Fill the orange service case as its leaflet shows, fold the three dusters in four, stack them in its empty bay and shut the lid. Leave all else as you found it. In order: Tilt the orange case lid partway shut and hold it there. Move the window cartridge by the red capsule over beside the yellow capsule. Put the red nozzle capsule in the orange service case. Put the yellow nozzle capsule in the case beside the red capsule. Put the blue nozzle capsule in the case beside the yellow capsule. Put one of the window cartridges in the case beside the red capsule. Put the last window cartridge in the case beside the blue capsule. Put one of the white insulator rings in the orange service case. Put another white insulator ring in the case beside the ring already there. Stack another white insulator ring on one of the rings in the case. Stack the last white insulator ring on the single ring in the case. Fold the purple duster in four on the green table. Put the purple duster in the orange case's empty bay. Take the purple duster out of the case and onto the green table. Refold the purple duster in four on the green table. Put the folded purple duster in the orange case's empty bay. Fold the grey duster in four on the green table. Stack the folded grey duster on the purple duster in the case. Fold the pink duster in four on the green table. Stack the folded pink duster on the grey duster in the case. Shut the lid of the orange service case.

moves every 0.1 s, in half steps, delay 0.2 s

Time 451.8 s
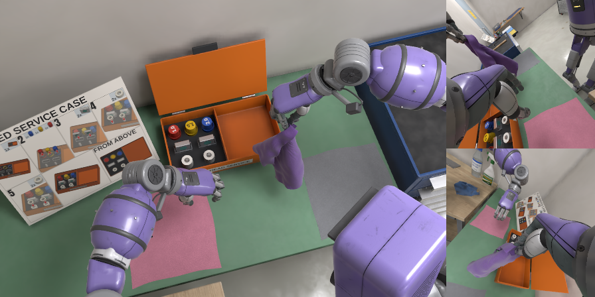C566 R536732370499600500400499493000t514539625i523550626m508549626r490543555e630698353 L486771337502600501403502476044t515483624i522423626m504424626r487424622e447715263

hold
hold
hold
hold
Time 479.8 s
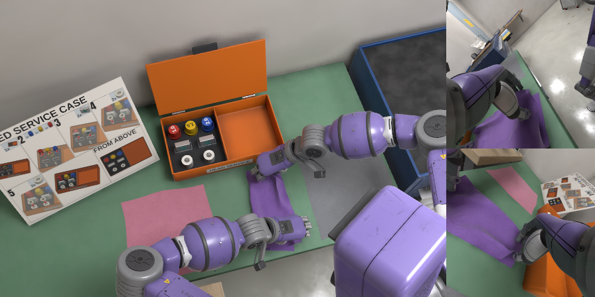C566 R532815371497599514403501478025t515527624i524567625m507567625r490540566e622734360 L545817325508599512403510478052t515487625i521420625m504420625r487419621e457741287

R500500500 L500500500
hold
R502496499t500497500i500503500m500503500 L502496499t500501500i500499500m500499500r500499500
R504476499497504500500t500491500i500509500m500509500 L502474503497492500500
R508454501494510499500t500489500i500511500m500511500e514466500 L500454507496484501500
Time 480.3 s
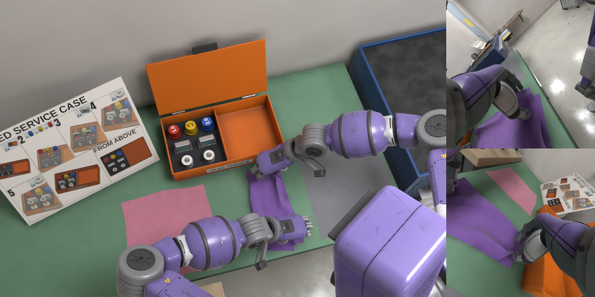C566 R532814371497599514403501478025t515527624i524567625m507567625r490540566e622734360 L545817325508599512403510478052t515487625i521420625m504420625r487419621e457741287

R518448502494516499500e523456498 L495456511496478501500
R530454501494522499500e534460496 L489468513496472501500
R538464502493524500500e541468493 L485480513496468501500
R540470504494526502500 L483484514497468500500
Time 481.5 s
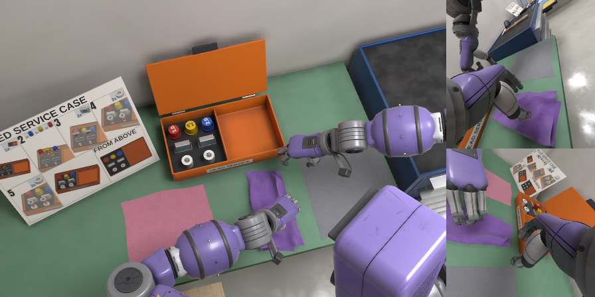C566 R553795372501600504404499526047t515516624i524578625m507578625r490540566e646721353 L538803332502600506432506427053t515488625i521419625m504419625r487418621e453744278

R543486502497528500500 L486492512496468501500
R541486503497528500500 L486492512497470500500
R543490502498528501500 L489494513497470500500
R540490498498528501500 L491498511497468500500
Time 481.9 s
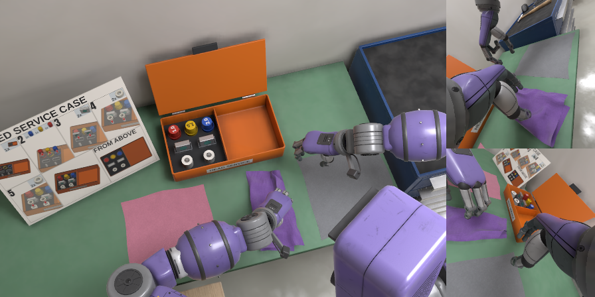C566 R562792372501600502411500546047t515516624i524578625m507578625r490540566e655721348 L534801335502600504451504413053t515488625i521419625m504419625r487418621e454745279

R540492498498528501500e534500476 L492498513498468501500
R539492499500528500500e527496479 L492500513498468501500
R539494499500528500500e528502478 L494502512500468500500
R539496497500528500500 L494504512500468500500e515510521
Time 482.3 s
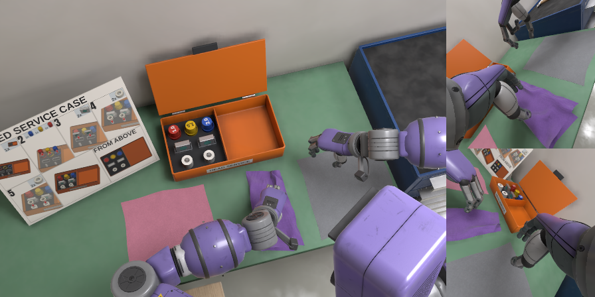C566 R572790372500600501424499565047t515516624i524578625m507578625r490540566e662722343 L532800338501600503475503403053t515488625i521419625m504419625r487418621e456748282

R539496497500528500500 L496506512498470501500
R538496498500528500500 L496504512498470501500
R538498498500528500500 L496504512500468500500
R537496496500528500500 L495504511501468502500
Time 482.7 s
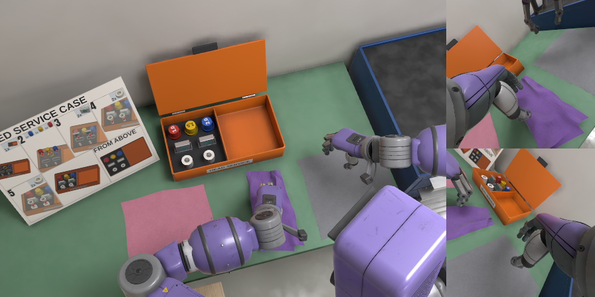C566 R579789371499600501437499578047t515516624i524578625m507578625r490540566e668723338 L531801340501600502495502400053t515488625i521419625m504419625r487418621e459751286

R539496497500528500500 L494504512500468503500
R537496496500526500500 L495504511498470501500
R520498498500516500500 L497502507500482500500
R507500500 L500500503500494500500
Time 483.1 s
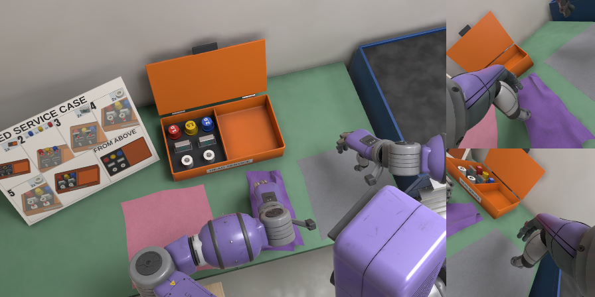C566 R587788370499600501455498589047t515516624i524578625m507578625r490540566e672725333 L530802343500600502519502402053t515488625i521419625m504419625r487418621e464755291

hold
hold
L506518501500504500500
L510534503500508500500e503508498
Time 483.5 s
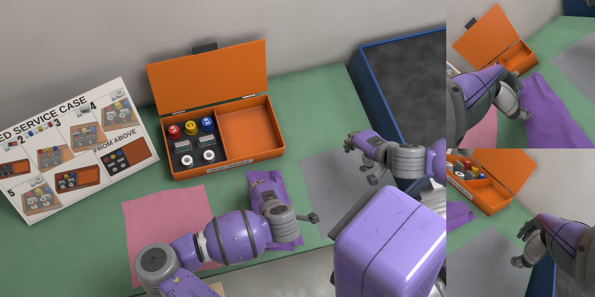C566 R589788370499600501459498591047t515516624i524578625m507578625r490540566e673725332 L530802343500600502524502403053t515488625i521419625m504419625r487418621e465755291

L511544505500510500500e504512499
L511542505500510500500e505514497
L512542504500510500500e507518495
L511538505500510500500e507514495
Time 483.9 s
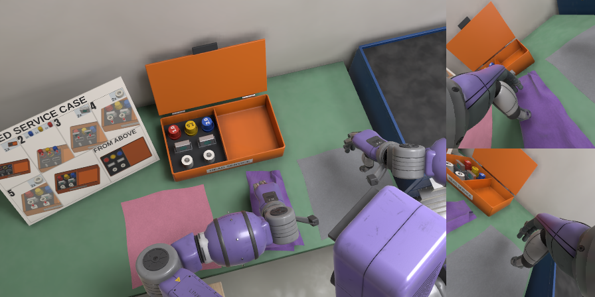C566 R589788370499600501459499591047t515516624i524578625m507578625r490540566e673725332 L532809344500600502519502402053t515488625i521419625m504419625r487418621e466758291

L507534503500506500500e505514497
L501522502
L500520500
L500518500
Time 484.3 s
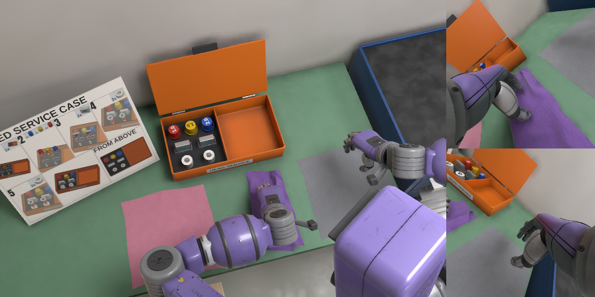C566 R589788370499600501459499591047t515516624i524578625m507578625r490540566e673725332 L533817345499600502513502401053t515488625i521419625m504419625r487418621e467760290

L502514499
L500508500
L500506500
L500506500
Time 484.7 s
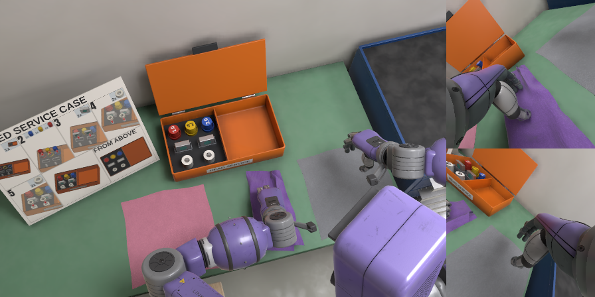C566 R589788370499600501459499591047t515516624i524578625m507578625r490540566e673725332 L533819345500600502514502401053t515488625i521419625m504419625r487418621e467762290

hold
Lt500500499
L497506500
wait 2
Lt500496501i500503500m500503500r500503500
Lt500494501i500505500m500505500r500505500
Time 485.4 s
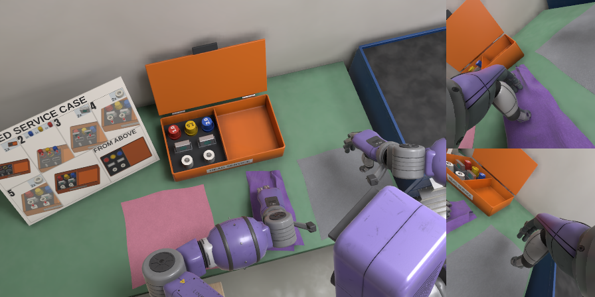C566 R589788370499600501459499591047t515516624i524578625m507578625r490540566e673725332 L533820345500600502513502401054t515488624i521419625m504419625r487418621e467762289

hold
Li500505500m500505500r500505500
Lt500495500i500505500m500505500r500505500
Li500505500m500505500r500505500
Lt500495500i500505500m500505500r500505500
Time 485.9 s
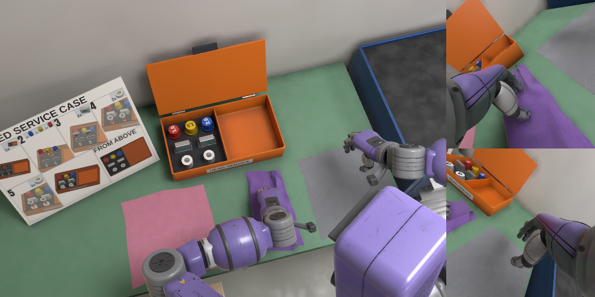C566 R589788370499600501459499591047t515516624i524578625m507578625r490540566e673725332 L533820345500600501513501401046t515486625i521425625m504425625r487424621e467762290

Lt500495500i500505500m500505500r500505500
Lt500494500i500505500m500505500r500504500
Lt500494500i500505500m500505500r500504500
Lt500493500i500506500m500505500r500504500
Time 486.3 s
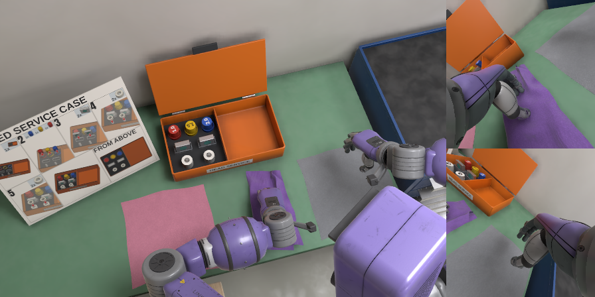C566 R589788370499600501459499591047t515516624i524578625m507578625r490540566e673725332 L533820345500600501513501401036t515484625i521432626m504432625r487431621e467762290

Lt501493500i500506500m500505500r500504500
Lt501493500i500506500m500505500r500504500
Lt501492500i500506500m500505500r500504500
Lt501492500i500506500m500505500r500504500
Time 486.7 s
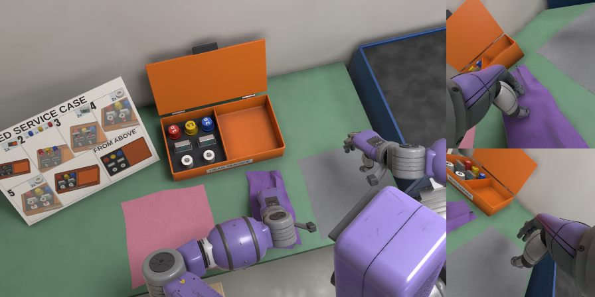C566 R589788370499600501459499591047t515516624i524578625m507578625r490540566e673725332 L533820345500600501513501401025t514479625i521439626m504438625r487436621e467762290

Lt500492500i500506500m500505500r500505500
Lt500492500i500506500m500505500r500505500
Lt500492499i500507499m500505500r500505500
Lt500491499i500507499m500505500r500505500
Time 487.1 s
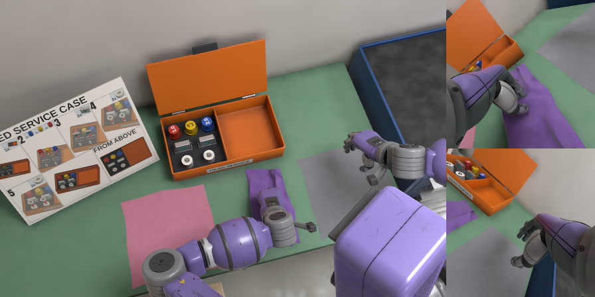C566 R589788370499600501459499591047t515516624i524578625m507578625r490540566e673725332 L533819345500600501513501401012t515472625i521446626m504444625r487442621e467762290

Lt501491499m500505499r500505500
Li500503499m500505500r500505500
Lt501497499m500503500r500505500
Lt501492498i500503499m500502499r500505500
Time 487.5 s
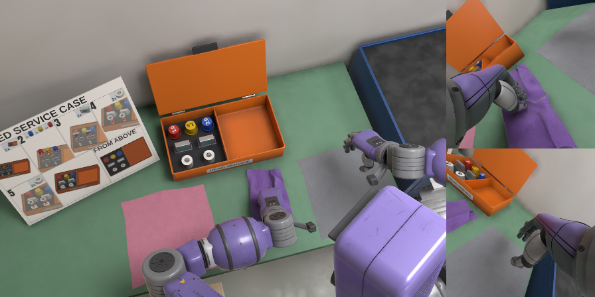C566 R589788370499600501459499591047t515516624i524578625m507578625r490540566e673725332 L533820345500600502513502401001t514466625i521453625m504449625r487447622e467762290

Lt502487497i499506498m500502499r500504500
Lt502486496m500502499
hold
L500506500i499507497
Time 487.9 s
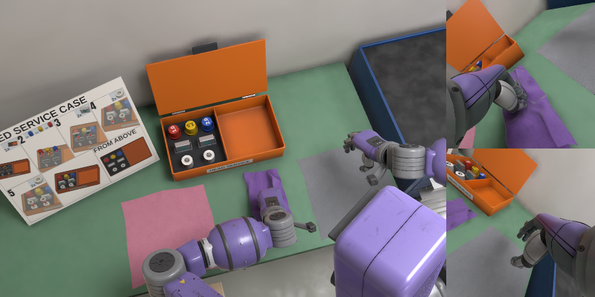C566 R589788370499600501459499591047t515516624i524578625m507578625r490540566e673725332 L533820345500600502513502401000t514465625i521452625m504451625r487452622e467762289

hold
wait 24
L500500500t502483494i499510495m500503498
L498494501t503481493i498511495m501504498
L498490501
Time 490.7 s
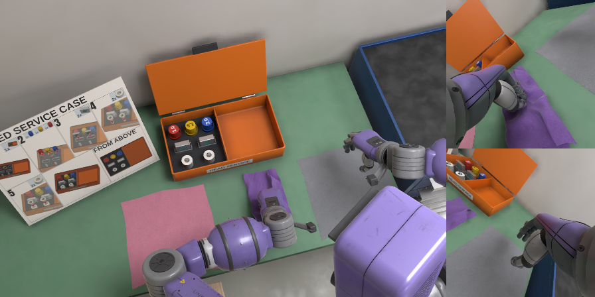C566 R589788370499600501459499591047t515516624i524578625m507578625r490540566e673725332 L533820345500600502513502401000t514463624i522452625m504451625r487453622e467762290

L498486501
L500486503i500512495m500504498
L500486503i501513495
L501488502
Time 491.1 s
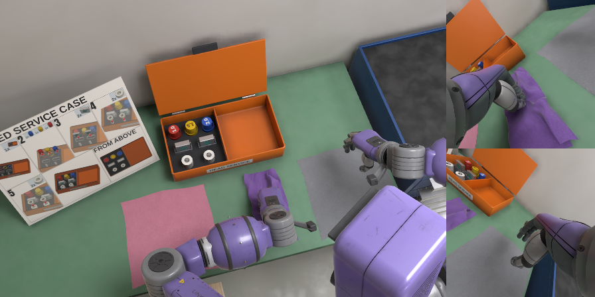C566 R589788370499600501459498591047t515516624i524578625m507578625r490540566e673725332 L533817345500600502514502401000t513463624i519451625m505451625r487453622e467761290

L500488500
L500488503
L500488503i497510496
hold
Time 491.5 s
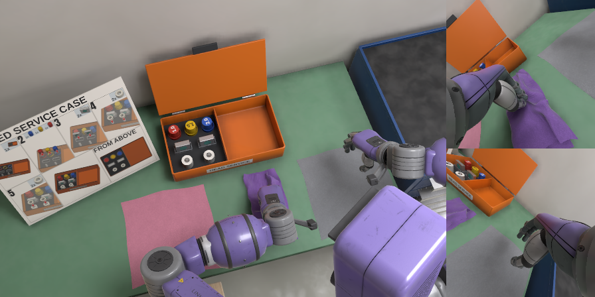C566 R589788370499600501459499591047t515516624i524578625m507578625r490540566e673725332 L533814346500600502514502401000t514462624i523453625m504451625r487453622e467760290

L500496500
hold
hold
hold
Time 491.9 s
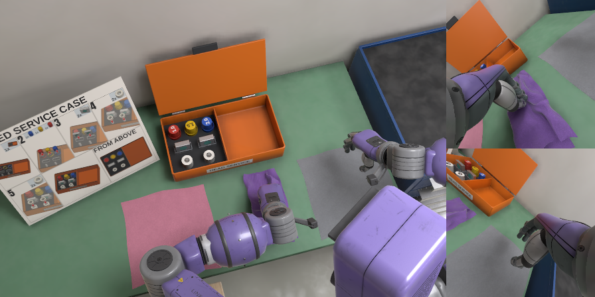C566 R589788370499600501459499591047t515516624i524578625m507578625r490540566e673725332 L533813346500600502514502401000t514463624i523453624m504451625r487453622e467759291

hold
L500508500500498500500e501498504
L500516500499496498500
L501518502497496500500
L501518502497496500500
L500518500498494501500
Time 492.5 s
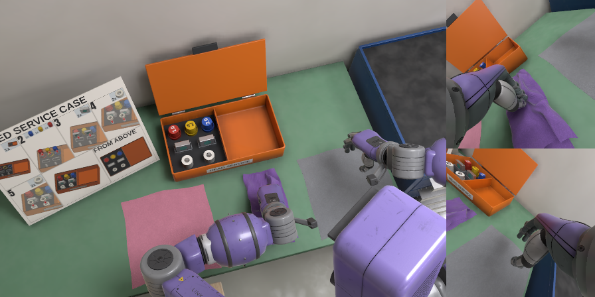C566 R589788370499600501459499591047t515516624i524578625m507578625r490540566e673725332 L533816346500600501516501401000t514463624i523453624m504451625r487453622e467760291

L500518500
L502512499499498498500
hold
hold
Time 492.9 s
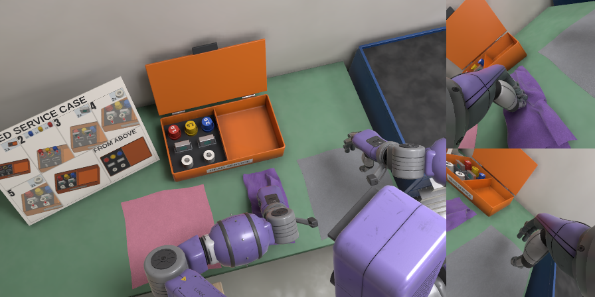C566 R589788370499600501459499591047t515516624i524578625m507578625r490540566e673725332 L533819346500600500518500402000t514463624i523453624m504451625r487453622e468762291

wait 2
Lt503486495i498506498m500501499r500497501
Lt502503500i500488503m499486502r499484502
Lt501521501i500471502m500471502r498469501
Lt502529501i501467501m500469501r500470500
Lt500525500i499475499m501480499r501482499
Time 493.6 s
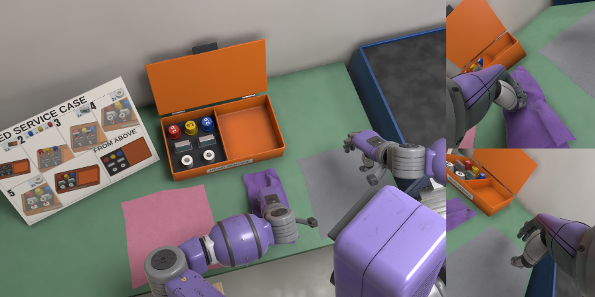C566 R589788370499600501459499591047t515516624i524578625m507578625r490540566e673725332 L533819346500600500518500402001t514462624i522448626m504444626r487444623e468762291

Li498486498m500489498r502490498
Lr501494499
Lt500501500
hold
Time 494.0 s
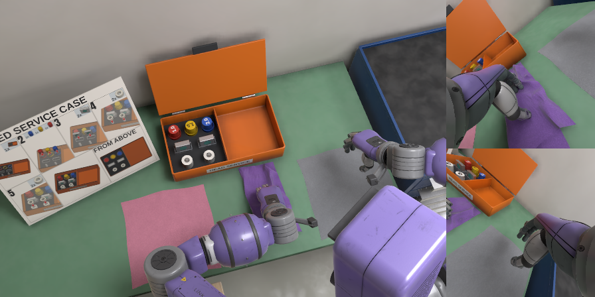C566 R589788370499600501459499591047t515516624i524578625m507578625r490540566e673725332 L533819346500600500518500402058t515490624i521417626m504417625r487418622e468762291

hold
L498500501
hold
hold
hold
L498500501
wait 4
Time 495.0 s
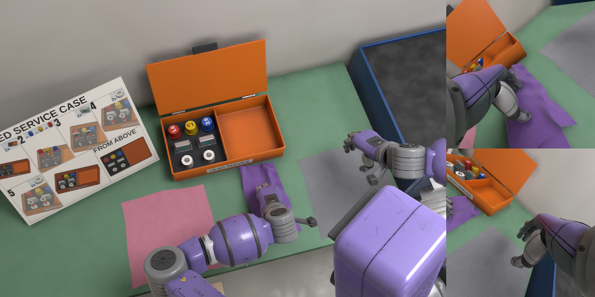C566 R589788370499600501459499591047t515516624i524578625m507578625r490540566e673725332 L533819346500600500518500402060t515491624i521415625m504415625r488415622e468762291

L498500501
hold
hold
hold
L498500501
hold
hold
hold
L498502501
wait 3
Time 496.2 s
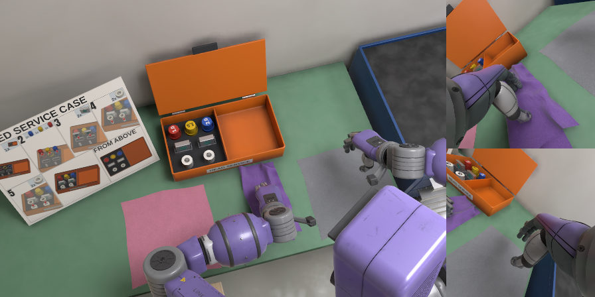C566 R589788370499600501459499591047t515516624i524578625m507578625r490540566e673725332 L532819346500600500518500402060t515491624i521415625m504415625r488415622e468762291

hold
L500492503501498502500
L499484506501496502500
L495488518
L491498529
L493508522
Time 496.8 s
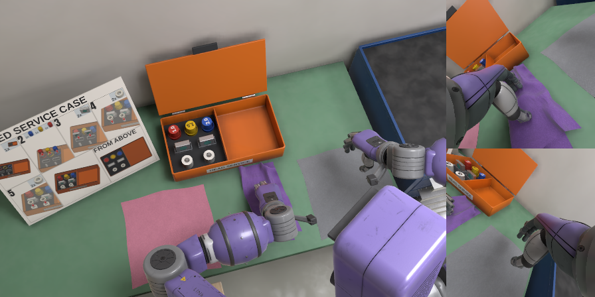C566 R589788370499600501459499591047t515516624i524578625m507578625r490540566e673725332 L532817348500600500520500402060t515491624i521415625m504415625r488415622e468761292

L497516510
L500516500
L500512500
hold
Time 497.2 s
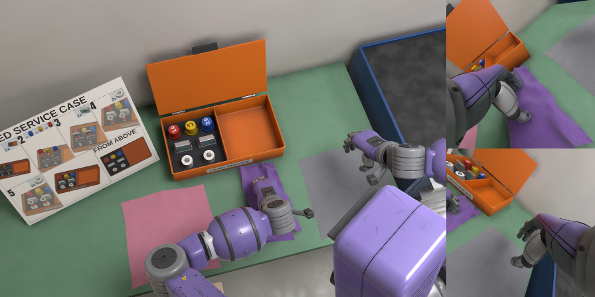C566 R589788370499600501459499591047t515516624i524578625m507578625r490540566e673725332 L531820351500600500520500402060t515491624i521415625m504415625r488415622e469762292

Lm500500501
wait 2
Li500500501
Lt500494500i500506500m500505500r500505500
Lt500489500r500510500
Li500509500m500505500r500505500
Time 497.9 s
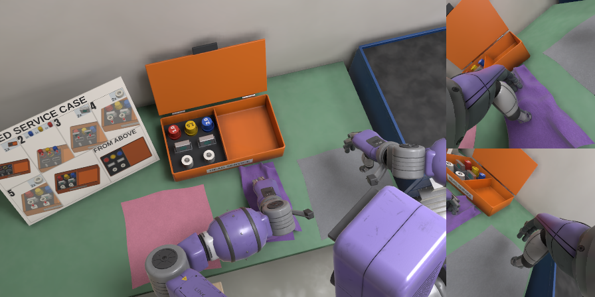C566 R589788370499600501459499591047t515516624i524578625m507578625r490540566e673725332 L531820351500600501520501402060t515491624i521416626m504416625r488415622e469762292

Lt501496500i500505500m500505500r500505500
Lt501496500i500505500m500505500
Lt501500500i500501500m501500500r500505500
Lt501494500i500503500m501500500r500504500
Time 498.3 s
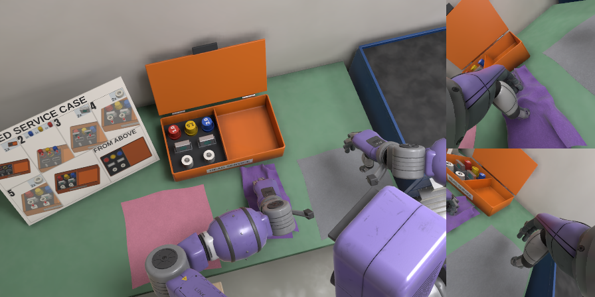C566 R589788370499600501459499591047t515516624i524578625m507578625r490540566e673725332 L531820351500600501520501402045t514484624i521424625m504423625r488424622e469762292

Lt501489499i500506500m500502500r500504500
Li500506499
Lt501491498i500506499m500504499r500503500
Lm500503500r500504500
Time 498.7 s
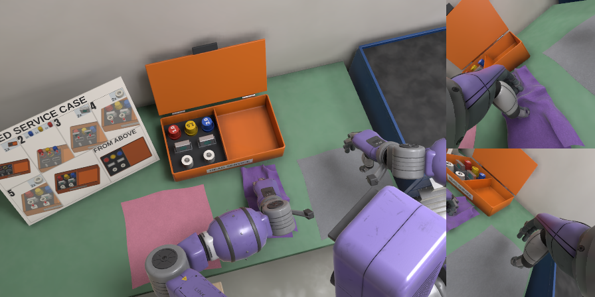C566 R589788370499600501459499591047t515516624i524578625m507578625r490540566e673725332 L531820351500600501520501402036t515477624i521427625m504424625r488428622e469762292

Lt500499500i500502500r500504500
Lt500503501
Lr500502500
hold
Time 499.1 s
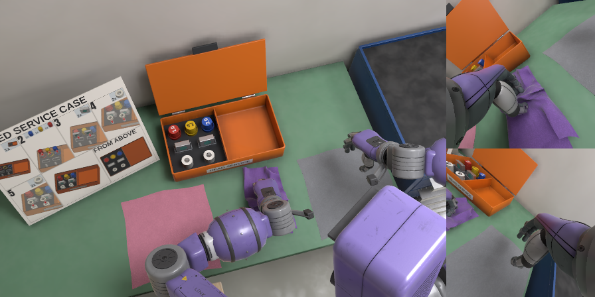C566 R589788370499600501459499591047t515516624i524578625m507578625r490540566e673725332 L531820351500600501520501402028t515473623i521431625m504428625r488433622e469762292

Lt500503501
Lt500499500i500502500m500502500r500501500
Lt500494499i500504500m500503500
Lt500493499i500504500m500503500
Li500504500m500503500r500501500
Lt500496499i500504499r500502500
